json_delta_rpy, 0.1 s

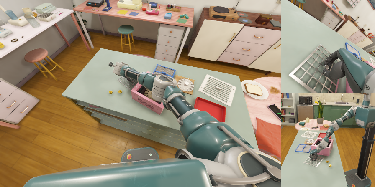R 681 29 19, 0 1 -100, 78 -63 0, 15, tips 15 29 125, 25 59 126, 7 60 125, -10 43 56, -22 41 51. Base. Head -5 58. Camera 123 -7 666, 53 -5 -85, -9 -100 0

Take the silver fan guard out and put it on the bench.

{"arm": {"grip": 0.30, "thumb": {"thumb_x": 0.0, "thumb_y": -3.9, "thumb_z": 0.0}, "index": {"index_x": -0.2, "index_y": 5.7, "index_z": -0.6}, "middle": {"middle_x": 0.0, "middle_y": 4.7, "middle_z": -0.1}, "ring": {"ring_x": 0.2, "ring_y": -0.1, "ring_z": 2.3}, "little": {"little_x": -0.1, "little_y": -1.5, "little_z": 1.2}}}
